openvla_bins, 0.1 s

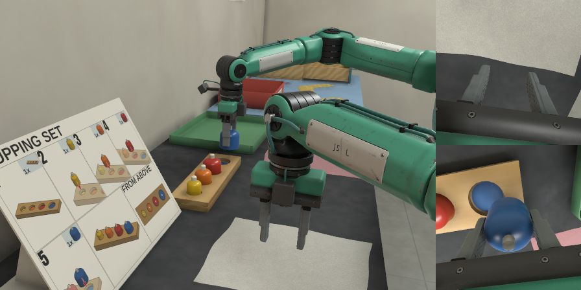R 34 -18 1297, -3 94 33, 28 -31 91, 57. L 107 152 722, -4 95 32, 94 14 -30, 50. Base. Camera 478, 3 -95 -32

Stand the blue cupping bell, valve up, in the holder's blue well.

124 132 124 128 128 128 121 128 128 128 128 128 128 116 128 128 128
